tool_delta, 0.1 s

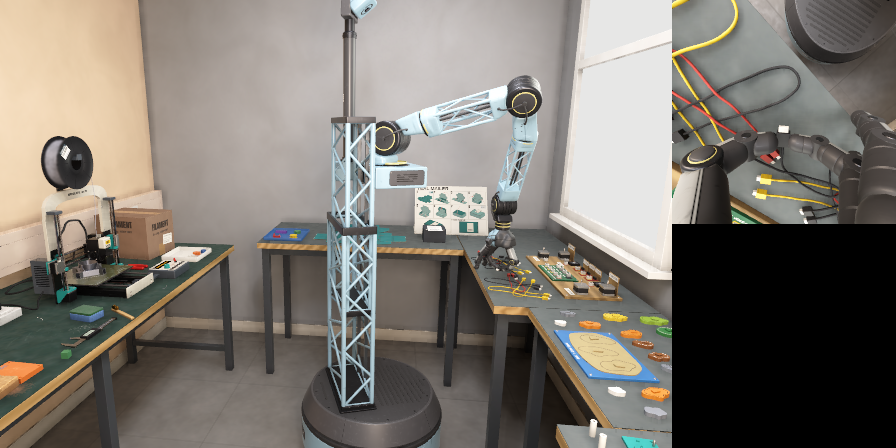R 689 601 1852, 1 100 0, -56 0 83, 11, tips 0 -19 157, 30 96 176, 0 15 160, -30 102 173. Base. Camera 635, 0 21 98, 100 0 0

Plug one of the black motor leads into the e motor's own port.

R500499500500500500489t500507497i500500500m500489495r500493503 B500500500
